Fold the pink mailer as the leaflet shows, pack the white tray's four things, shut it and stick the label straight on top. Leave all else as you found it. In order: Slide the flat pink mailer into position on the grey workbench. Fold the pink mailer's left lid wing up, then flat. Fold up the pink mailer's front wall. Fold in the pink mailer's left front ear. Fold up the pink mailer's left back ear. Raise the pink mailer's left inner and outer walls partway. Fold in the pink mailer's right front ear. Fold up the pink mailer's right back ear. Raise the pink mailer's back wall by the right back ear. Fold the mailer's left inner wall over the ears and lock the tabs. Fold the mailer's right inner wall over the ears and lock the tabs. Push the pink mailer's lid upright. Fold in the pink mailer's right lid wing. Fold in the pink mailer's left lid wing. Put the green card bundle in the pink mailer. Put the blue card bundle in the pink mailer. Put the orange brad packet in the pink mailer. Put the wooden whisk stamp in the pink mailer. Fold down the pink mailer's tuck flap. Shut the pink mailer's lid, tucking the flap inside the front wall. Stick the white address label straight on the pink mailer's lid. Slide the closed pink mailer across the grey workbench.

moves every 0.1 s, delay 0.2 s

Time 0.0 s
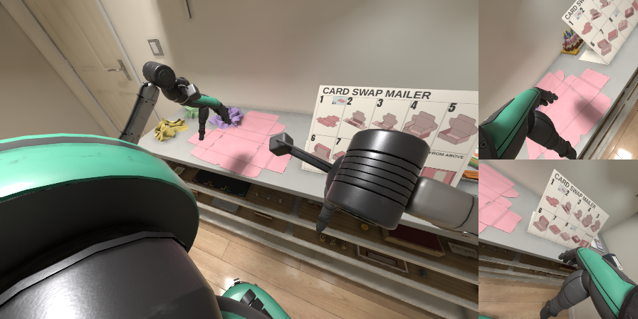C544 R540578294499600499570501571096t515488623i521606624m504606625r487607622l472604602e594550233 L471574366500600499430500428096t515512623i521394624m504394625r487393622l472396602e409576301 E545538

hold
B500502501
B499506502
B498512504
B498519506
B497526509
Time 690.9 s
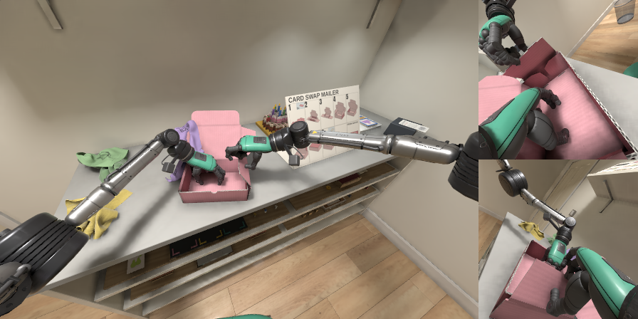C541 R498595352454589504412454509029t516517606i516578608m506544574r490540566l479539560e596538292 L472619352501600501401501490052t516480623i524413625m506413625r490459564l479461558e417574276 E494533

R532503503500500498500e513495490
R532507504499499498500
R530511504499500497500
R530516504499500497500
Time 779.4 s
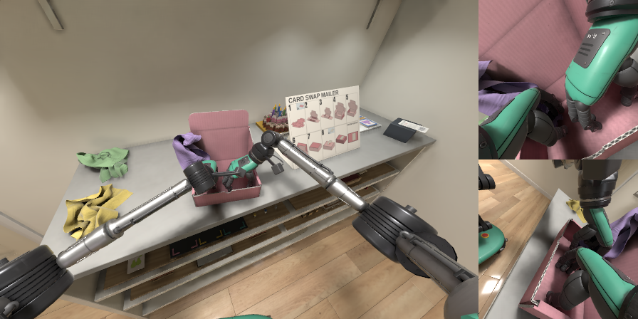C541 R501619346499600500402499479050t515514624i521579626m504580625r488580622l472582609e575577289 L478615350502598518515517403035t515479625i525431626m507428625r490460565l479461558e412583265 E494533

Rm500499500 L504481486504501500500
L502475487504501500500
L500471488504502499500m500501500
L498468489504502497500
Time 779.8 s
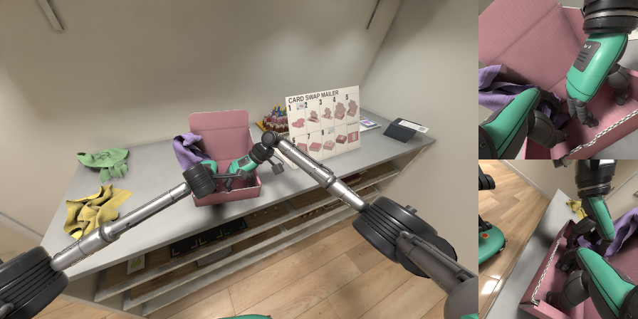C541 R501619346499600500402499479050t515514624i521579626m504579625r488580622l472582609e575577289 L480609345503597522514522403037t515479625i524427626m506427625r490460566l479461560e410582264 E494533

L487468488504504493500
L475470486502506489500e462486477
L462471486501507486500e451479465
Ri500504500 L455472487500507485500e448472456
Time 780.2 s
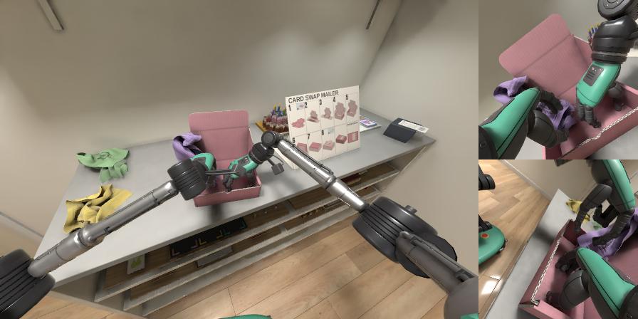C541 R500619346499600500402499479049t515514624i521579626m504579625r488580622l472582609e575577289 L477595339510595528512527404037t515479625i524428626m506428625r490460566l479461560e400579259 E494533

L450478492499506486500e451465451
L447485498499505487500
Rt498501500i501504500 L446490503499504488500
L447493505498504490500
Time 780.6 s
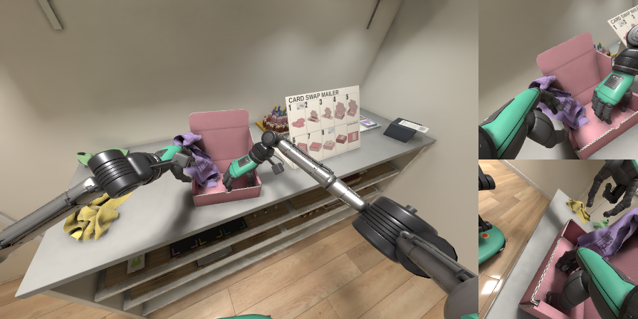C541 R501619346499600500402499479050t515514624i521579625m504579625r488580622l472582609e575577289 L459585334531591527508525404037t515479625i524428626m506428625r490460566l479461560e381566240 E494533

L456495506499503492500
L466496505499502494500
Rm500501500 L481499503499501496500
L492499503
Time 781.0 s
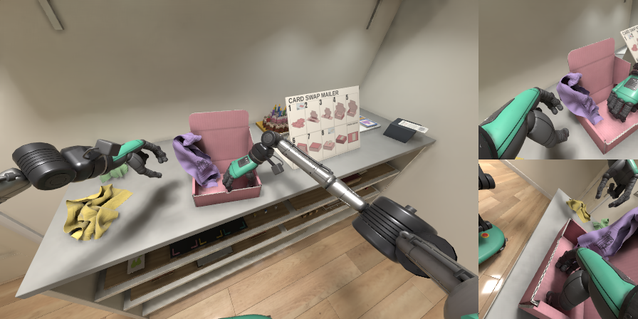C541 R501619346500600500402500479050t515514624i521579625m504579625r488580622l472582609e575577289 L440582335544586524507523403037t515479625i524428626m506428625r490460566l479461560e374551228 E494533

Ri500504501
hold
hold
Lt500502500i500497501m500499500
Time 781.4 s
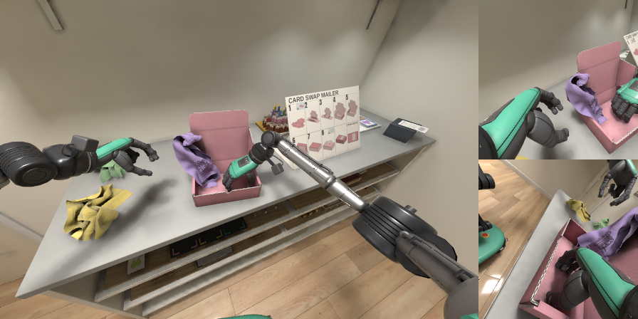C541 R501619346499600500402499479050t515514624i521579625m504579625r488580622l472582609e575577289 L436581336547585523507523403037t515479625i524428626m506428625r490460566l479461560e373549227 E494533

Lt500511501i500487502m500491501r500502509l501501503
Lt500523501i499476501m499480502r499493535l501502519
Lt500528498i498474498m498475501r495461553l498483543
Lt500521497i498481496m498476499r498442543l493447542
Lr499449518l491437520
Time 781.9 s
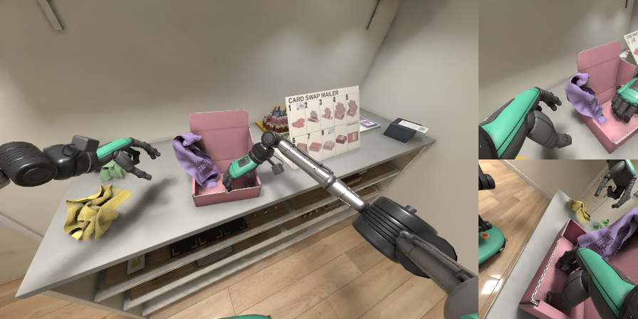C541 R501619346499600500402499479050t515514624i521579625m504579625r488580622l472582609e575577289 L436581336547585523507523403080t515501626i523403627m505408627r489451605l480462584e373549227 E494533

Ri500503500 Lr501472502l495458499
Lr500485498l500484494
Lt500494501i500502500m500501499r500497498l501500500
Rt498502501i500503501 L498503509499498497500t500489502i500507501m500507500r500506499l501507503
